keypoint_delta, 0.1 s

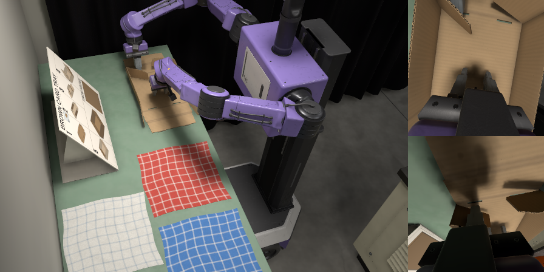R -208 1149 1362, 11 95 -28, 93 0 36, 0. L -111 1165 1255, -14 91 40, 94 0 34, 40. Base. Camera 1185, 5 75 66, 100 -7 0

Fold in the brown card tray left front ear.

R495501480496500498505500501 L500506501506500501497500499 B500500500
